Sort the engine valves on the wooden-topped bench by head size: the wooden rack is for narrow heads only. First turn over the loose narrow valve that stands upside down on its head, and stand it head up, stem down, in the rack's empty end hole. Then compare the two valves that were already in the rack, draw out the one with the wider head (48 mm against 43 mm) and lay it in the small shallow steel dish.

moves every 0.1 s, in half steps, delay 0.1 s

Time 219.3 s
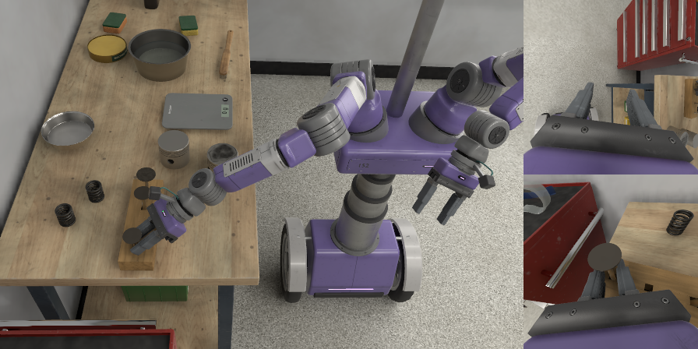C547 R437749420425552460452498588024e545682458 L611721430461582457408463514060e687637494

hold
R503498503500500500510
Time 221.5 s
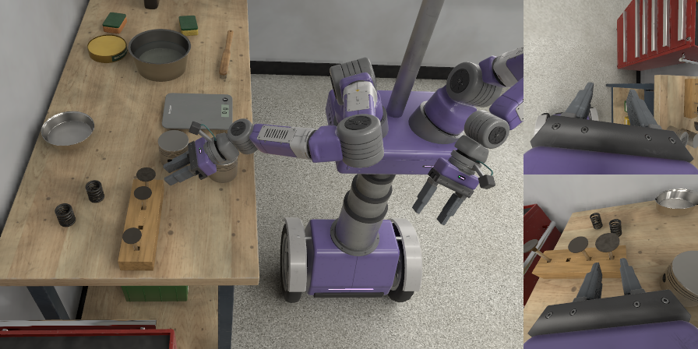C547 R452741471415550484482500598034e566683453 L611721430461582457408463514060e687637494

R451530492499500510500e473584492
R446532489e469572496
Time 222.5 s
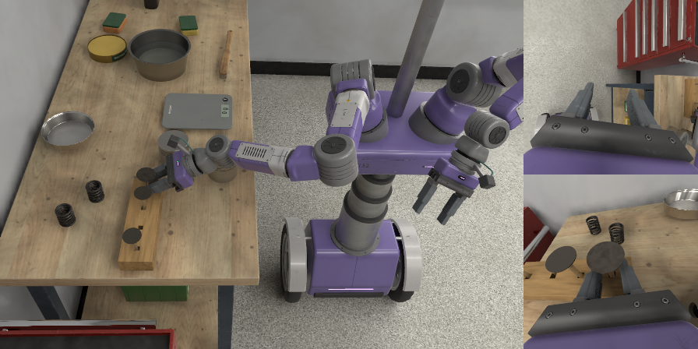C547 R437750468413546484482500598034e555700452 L611721430461582457408463514060e687637494

hold
hold
hold
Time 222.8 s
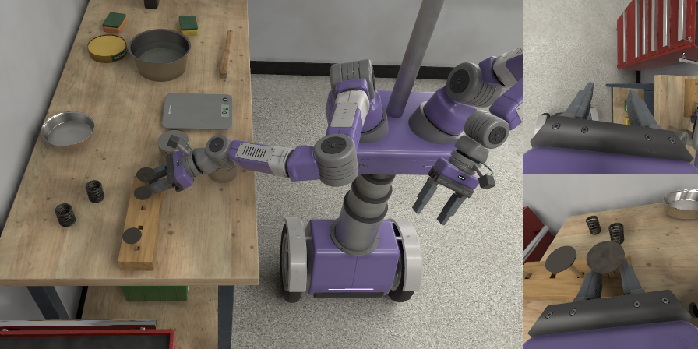C547 R437749468413546484482500598027e555700452 L611721430461582457408463514060e687637494

hold
hold
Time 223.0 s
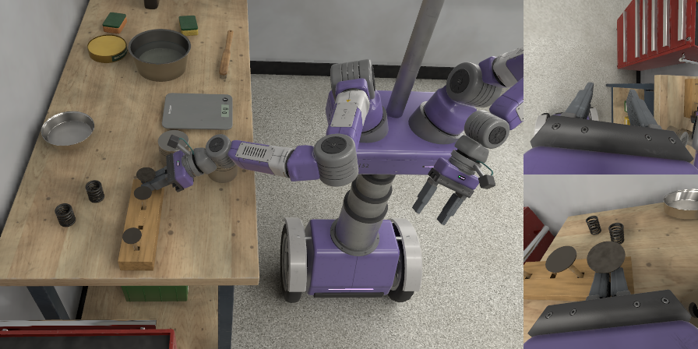C547 R437749468413546484482500598008e555700452 L611721430461582457408463514060e687637494

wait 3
R501476501
R501450501
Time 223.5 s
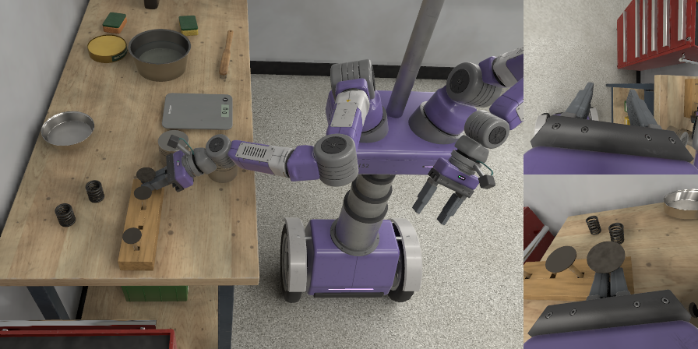C547 R437749468413546484482500598008e555700452 L611721430461582457408463514060e687637494

R503434500
R500430503501500501500
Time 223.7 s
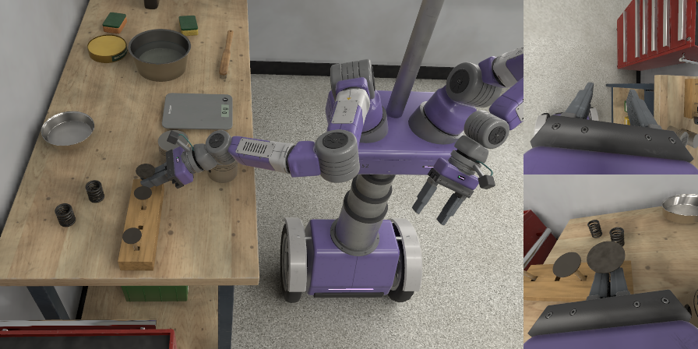C547 R437744468413546484482500598008e555694453 L611721430461582457408463514060e687637494

R488430511511494502500e494452510
R474440523521488503500
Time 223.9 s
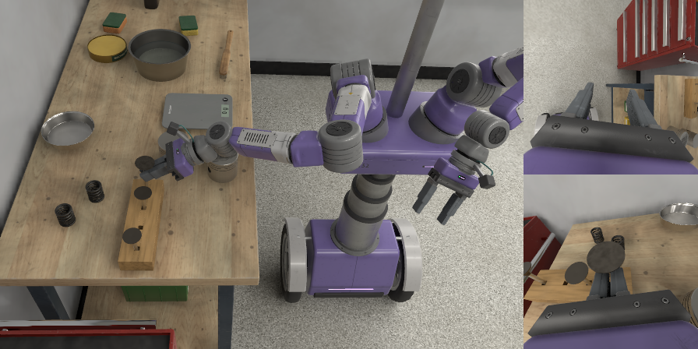C547 R437737468412546484482499598008e556687454 L611721430461582457408463514060e687637494

R465464530527486503500
R460490534530484502500
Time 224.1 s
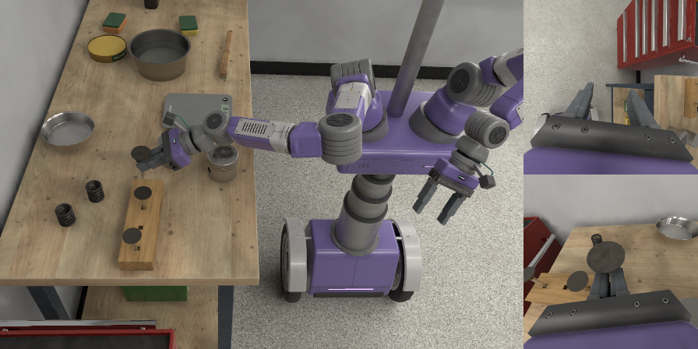C547 R434730471413546484478491597008e554684455 L611721430461582457408463514060e687637494

R458500535533482502500
R458504535534482504500
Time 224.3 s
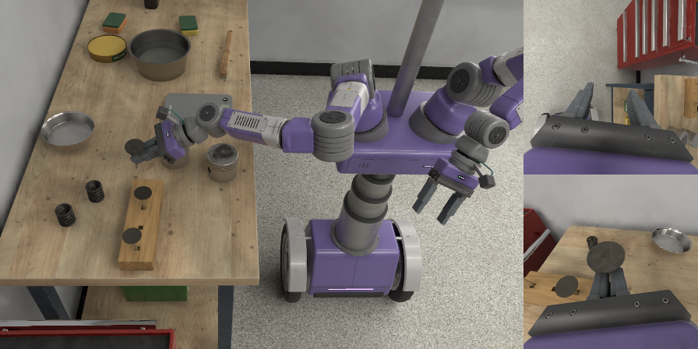C547 R430728474413547484472480594008e549685456 L611721431461582457408463514060e687637494

R460504536534482504500e455542511
R460506536533482502500
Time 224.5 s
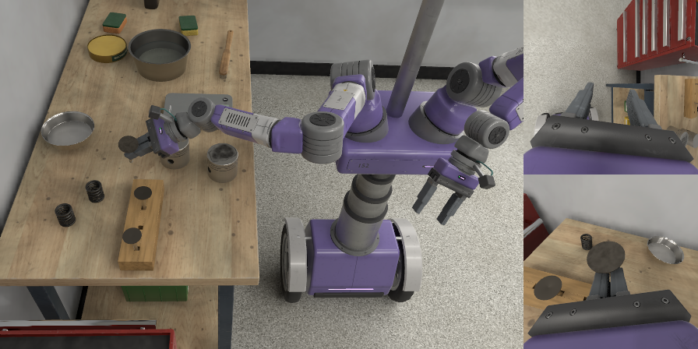C547 R425729478414548485466468588008e544688458 L611721430461582457408463514060e687637494

R460506536533482502500
R460504536534482504500
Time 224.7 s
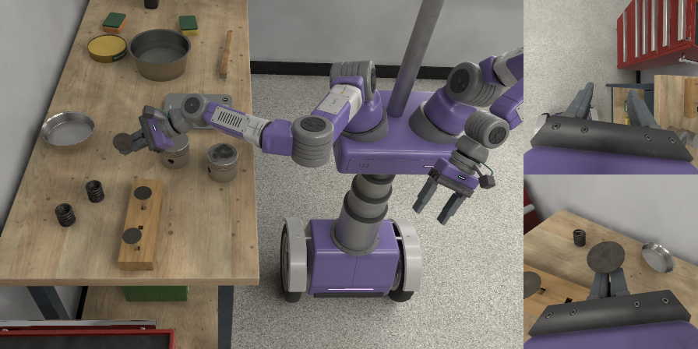C547 R421729482415550485460457581008e538692459 L611721430461582457408463514060e687637494

R460504536533482505500
R460504536531482504500
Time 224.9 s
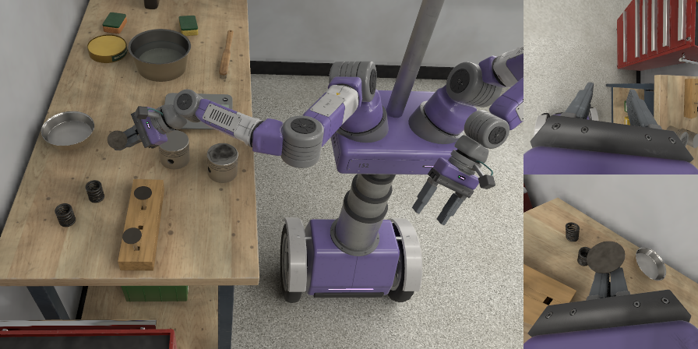C547 R416730486415551486456446572008e533695462 L611721430461582457408463514060e687637494

R461504535533482502500e455530530
R460504536533482502500e458532532
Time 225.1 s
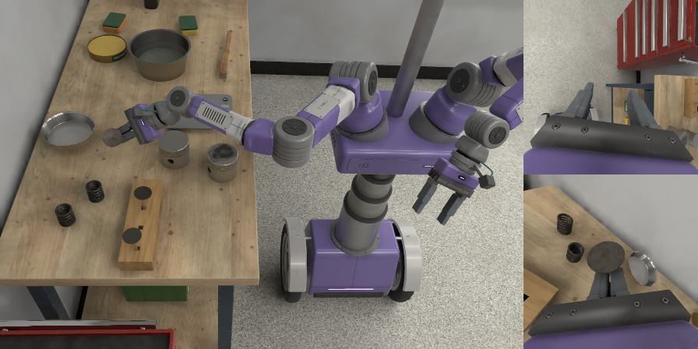C547 R412731490415551486452437561008e528698465 L611721430461582457408463514060e687637494

R458504535533482502500e460528534
R458504535533482502500e458528538
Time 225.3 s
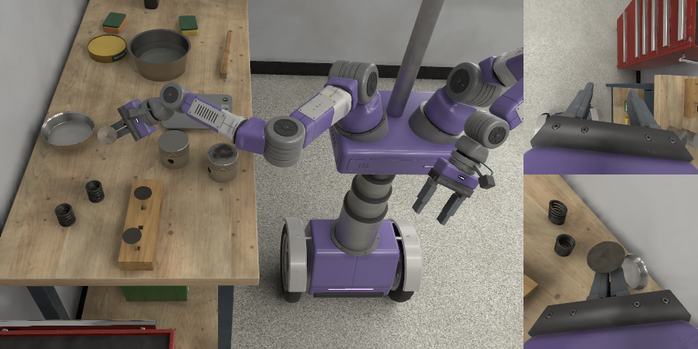C547 R407731494416553487448430549008e524702468 L611721431461582457408463514060e687637494

R460502536533482505500
R460504536533482505500
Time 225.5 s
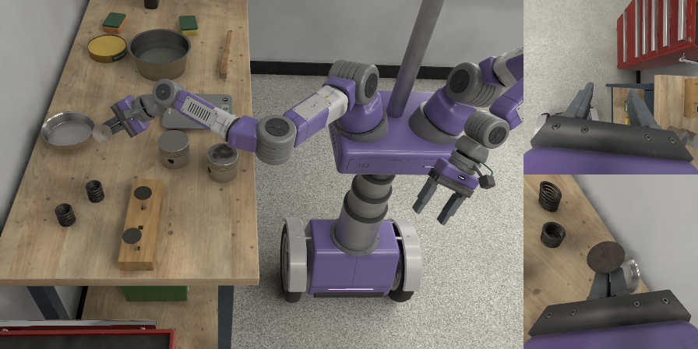C547 R403732498417554488446424536008e519705472 L611721430461582457408463514060e687637494

R460506536533484502500
R460504536533484502500
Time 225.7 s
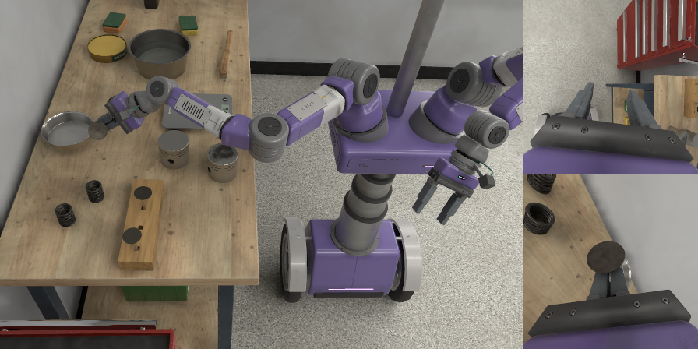C547 R398732502416554489445419522008e515707477 L611721430461582457408463514060e687637494

R460502536531482504500
R460502536533482505500e462518552
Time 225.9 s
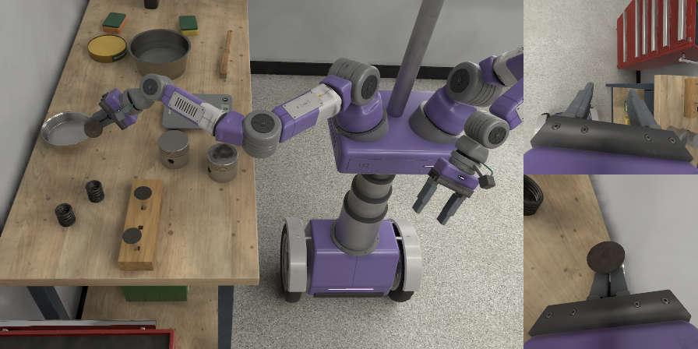C547 R394733506417555491445417508008e511709482 L611721430461582457408463514060e687637494

R460502536534482504500e469520553
R460504536533482502500
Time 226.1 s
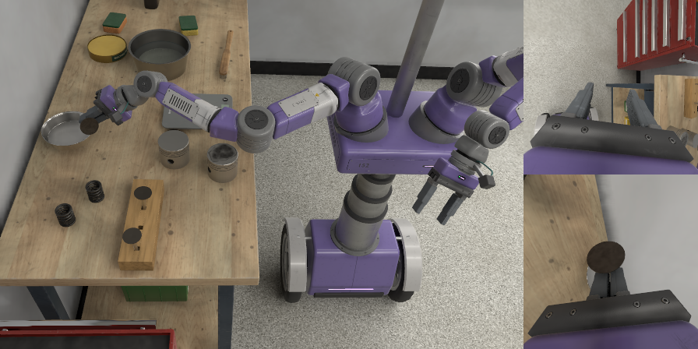C547 R389733510417555492446416494008e507711487 L611721431461582457408463514060e687637494

R460504536533482502500
R460506536533482502500
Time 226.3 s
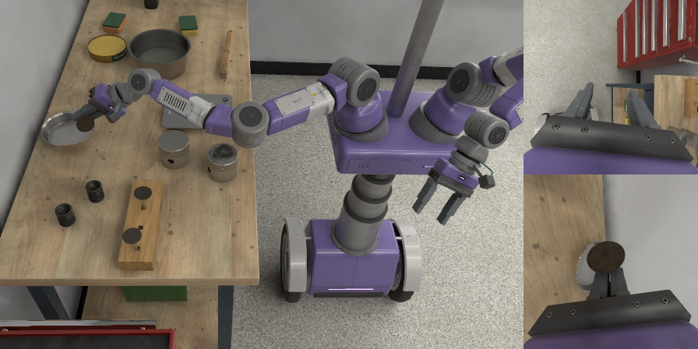C547 R385734514417555493447418479008e504712494 L611721430461582457408463514060e687637494

R458512535534482504500e473492564
R458520535531482504500
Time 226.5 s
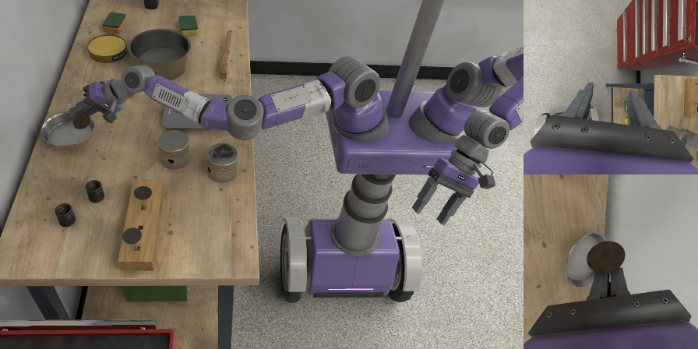C547 R380735518417555495450421465008e500712501 L611721430461582457408463514060e687637494

R469538529524486503500
R480554520517492502500
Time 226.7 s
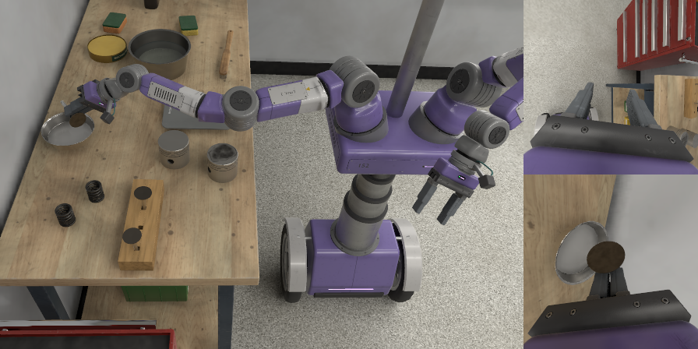C547 R375737522416555496453425452008e497711509 L611721430461582457408463514060e687637494

R491540508509496502500
hold
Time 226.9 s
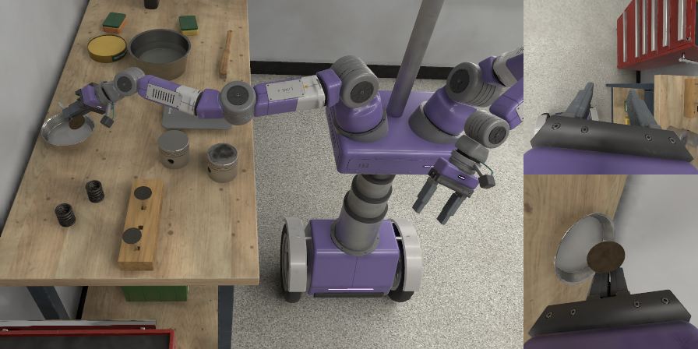C547 R373743524416555497456429446008e496712514 L611721431461582457408463514060e687637494

hold
hold
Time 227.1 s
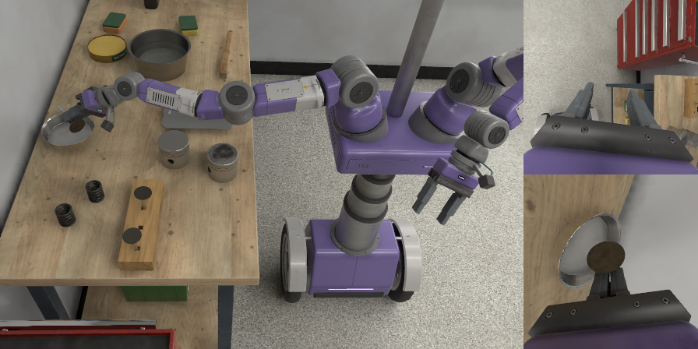C547 R373745525416554497456429445008e496713515 L610721430461582457408463514060e687637494

hold
hold
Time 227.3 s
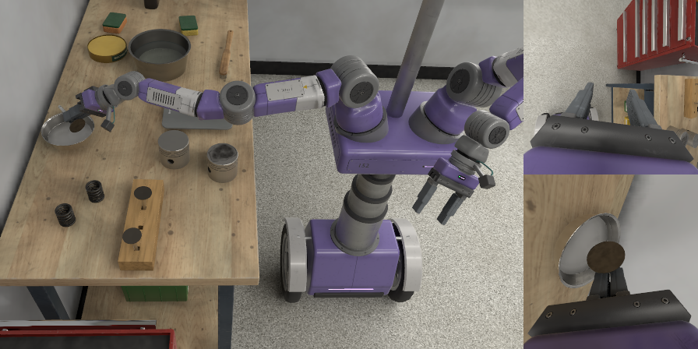C547 R373744525416554497456429445008e496713515 L611721431461582457408463514060e687637494

R499498499
hold
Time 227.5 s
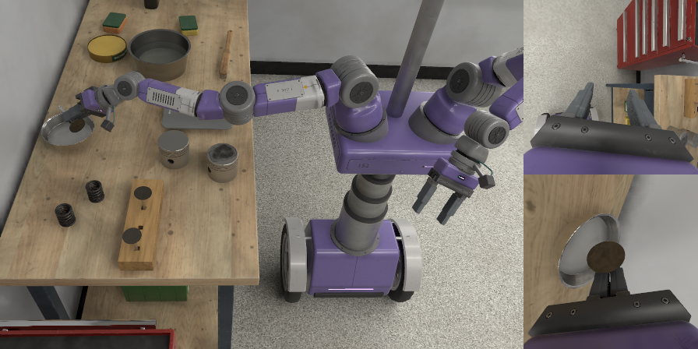C547 R373744525416554497456429445008e496713515 L611721430461582457408463514060e687637494

hold
hold
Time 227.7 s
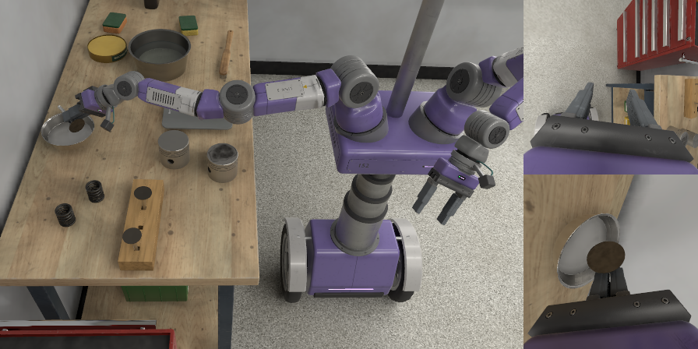C547 R373744525416554497456429445008e496713515 L611721431461582457408463514060e687637494

R500520500499502499500
R500538500496506499500
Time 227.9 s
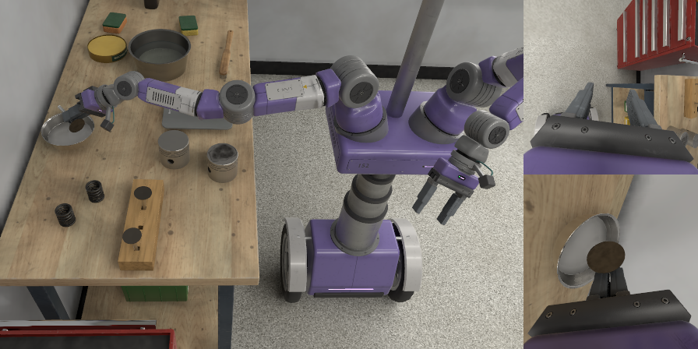C547 R372744525416554497456429445008e496713515 L611721430461582457408463514060e687637494

R500542500
R500536500
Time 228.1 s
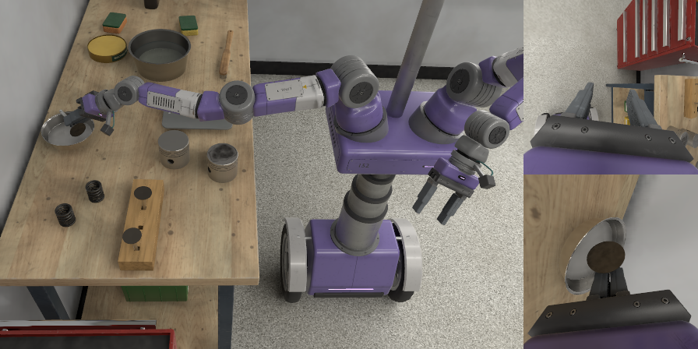C547 R372749525416554498455428447008e496714516 L611721431461582457408463514060e687637494

R500526500
R500516500
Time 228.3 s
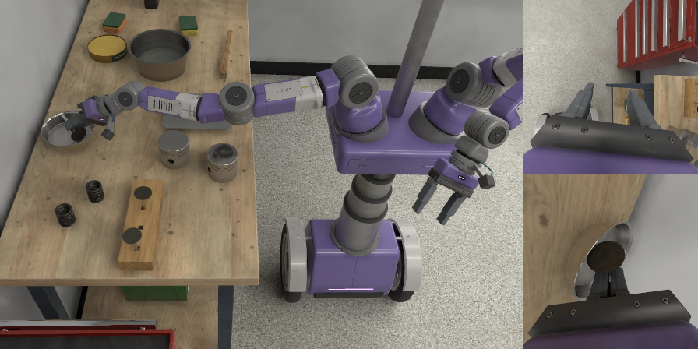C547 R373753525416555498455428447008e496716517 L611721430461582457408463514060e687637494

hold
hold
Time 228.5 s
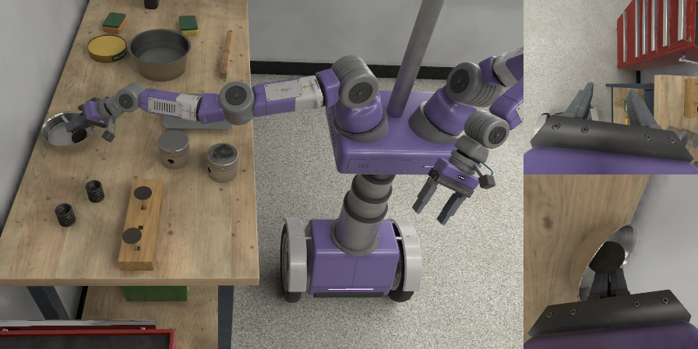C547 R372754525416554498455428447008e496717518 L611721431461582457408463514060e687637494

R500502500
hold
R500502500500500500510
R500502500500500500509
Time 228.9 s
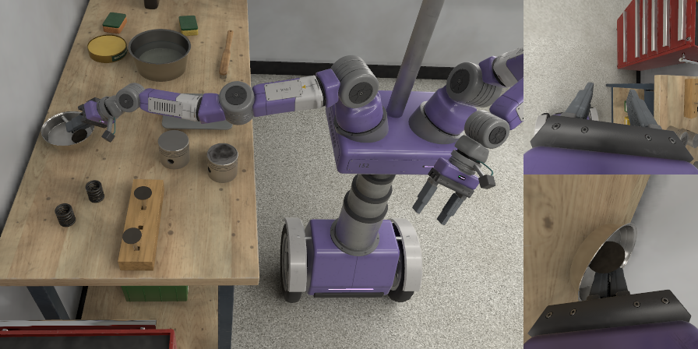C547 R372754525416554498455428447008e496717518 L611721430461582457408463514060e687637494

hold
hold
hold
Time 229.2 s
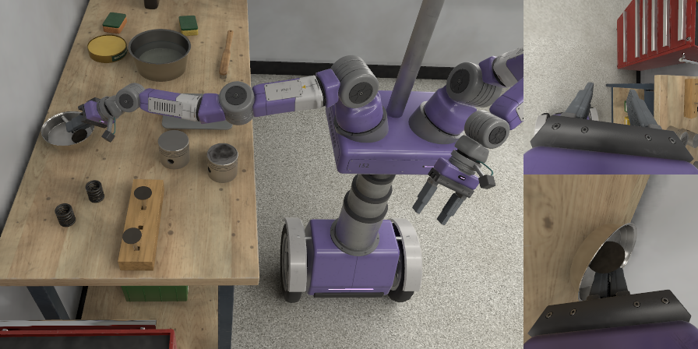C547 R372754525416554498455428448008e496717518 L611721430461582457408463514060e687637494

hold
R503494503
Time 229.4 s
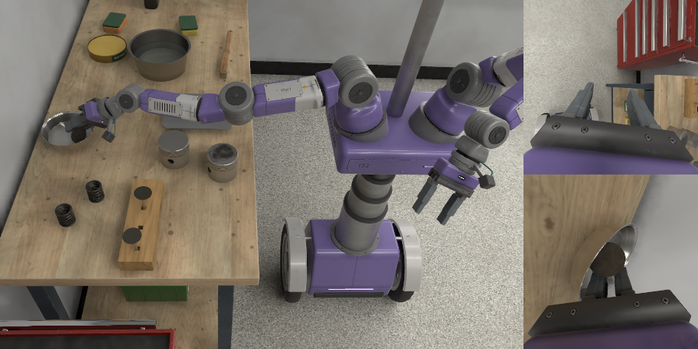C547 R372755525416554498455428447017e496717518 L611721430461582457408463514060e687637494

R512486508
R526474510500500500509e516514442
